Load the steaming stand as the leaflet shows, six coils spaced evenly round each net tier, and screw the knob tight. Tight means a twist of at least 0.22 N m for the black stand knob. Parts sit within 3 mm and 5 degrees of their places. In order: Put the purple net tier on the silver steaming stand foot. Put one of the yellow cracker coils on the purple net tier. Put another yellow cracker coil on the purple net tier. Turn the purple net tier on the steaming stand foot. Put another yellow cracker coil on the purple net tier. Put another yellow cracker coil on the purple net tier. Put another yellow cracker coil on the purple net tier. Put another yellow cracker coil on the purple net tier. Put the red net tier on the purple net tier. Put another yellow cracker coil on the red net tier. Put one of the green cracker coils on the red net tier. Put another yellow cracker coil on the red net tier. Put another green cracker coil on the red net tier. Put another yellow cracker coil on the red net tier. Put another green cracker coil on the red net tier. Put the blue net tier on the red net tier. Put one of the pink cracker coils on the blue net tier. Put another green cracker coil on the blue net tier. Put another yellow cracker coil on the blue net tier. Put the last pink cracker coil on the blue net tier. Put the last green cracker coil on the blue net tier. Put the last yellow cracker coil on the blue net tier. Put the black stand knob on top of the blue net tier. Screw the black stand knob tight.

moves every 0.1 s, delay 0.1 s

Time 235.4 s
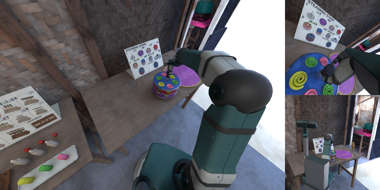C553 R552619398500600500502500600027t516517625i516573626m506545570e553540284 E524553

Rt481508500i517493500
R501500500t488509500i510492500
Rt498510500i502491499
Rt506511499i496490498
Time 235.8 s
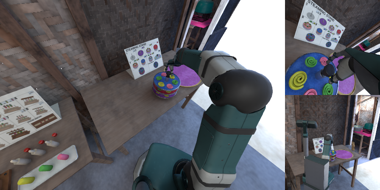C553 R552619398500600500503500600016t496524625i534566626m506545570e553540284 E524553

Rt507510499i494490498
Rt508506500i495492498
Rt508505500i494493498
Rt510504500i493494498
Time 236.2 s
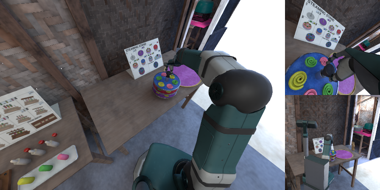C553 R552619398500600500503500600011t499528625i533563626m506545570e553540284 E524553

Rt511504499i491495497
Rt513505499i491495498
R500500499t513506499i490494498
Rt513507498i492493498
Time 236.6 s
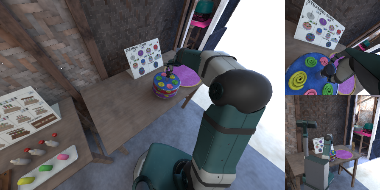C553 R552619398500600500502500600018t506523625i524567626m506545570e553540284 E524553

Rt512509498i493491498
hold
Rt505499500i497501500
Rt503496500i499504500
